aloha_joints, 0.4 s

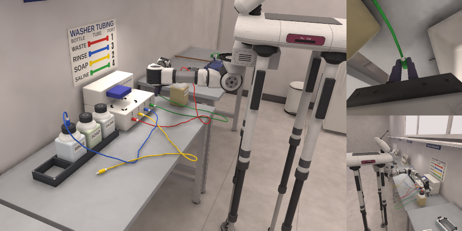R joints -15 89 97 101 -75 -76 -62, 701 -322 66, 21 -11 -97, 44 90 0, 16. Torso joints 660. Base. Camera 183 1409 823, 20 -87 -45, -97 -25 4
[-0.254, 1.550, 1.700, 1.759, -1.315, -1.331, -1.090, 0.14, 0.660, 0.000, 0.000, 0.000]

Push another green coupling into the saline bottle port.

[-0.279, 1.633, 1.582, 1.687, -1.547, -1.524, -1.199, 0.00, 0.655, 0.000, 0.000, 0.000]
